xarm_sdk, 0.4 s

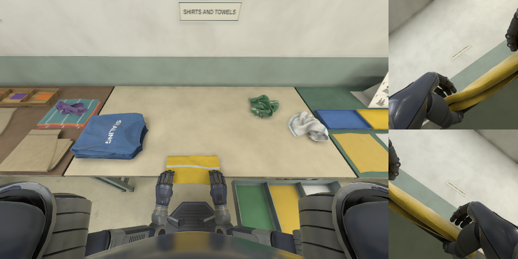R 300 -91 804, 88 11 -47, 47 6 88, 44, tips 15 17 125, 21 76 125, 4 76 126, -13 76 122, -27 78 110. L 299 118 805, 88 -11 -47, -46 6 -88, 41, tips 15 -19 125, 21 -74 125, 4 -76 125, -13 -73 122, -28 -76 109. Base. Head 0 54. Camera 104 0 1514, 58 0 -81, 0 -100 0
right.set_servo_cartesian([299.9, -90.6, 804.1, 118.0, 0.0, 96.8])
right.set_gripper_position(388)
right.move_thumb(14.8, 17.2, 124.7)
right.move_index(21.0, 76.0, 125.4)
right.move_middle(3.8, 76.0, 125.5)
right.move_ring(-12.7, 76.3, 121.6)
right.move_little(-27.3, 78.2, 109.6)
left.set_servo_cartesian([299.2, 117.9, 805.0, -117.8, 0.3, -97.3])
left.set_gripper_position(367)
left.move_thumb(15.1, -18.9, 124.6)
left.move_index(20.9, -74.4, 125.2)
left.move_middle(4.3, -76.3, 125.2)
left.move_ring(-12.6, -73.5, 121.6)
left.move_little(-27.6, -75.7, 109.0)
base.move(0.0, 0.0, 0.0)
head.move(0.0, 54.4)

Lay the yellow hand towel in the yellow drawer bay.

right.set_servo_cartesian([292.4, -92.5, 809.8, 118.0, 0.0, 96.9])
right.set_gripper_position(242)
right.move_thumb(14.8, 25.8, 124.7)
right.move_index(21.0, 66.9, 125.5)
right.move_middle(3.8, 67.2, 125.5)
right.move_ring(-12.7, 67.0, 121.6)
right.move_little(-27.4, 73.4, 109.4)
left.set_servo_cartesian([296.3, 117.9, 810.9, -117.8, -0.2, -97.3])
left.set_gripper_position(238)
left.move_thumb(15.1, -26.8, 124.6)
left.move_index(20.9, -66.7, 125.4)
left.move_middle(4.2, -67.7, 125.2)
left.move_ring(-12.6, -64.0, 121.8)
left.move_little(-27.6, -67.3, 109.0)
base.move(-0.1, 0.0, 0.0)
head.move(0.1, 54.4)
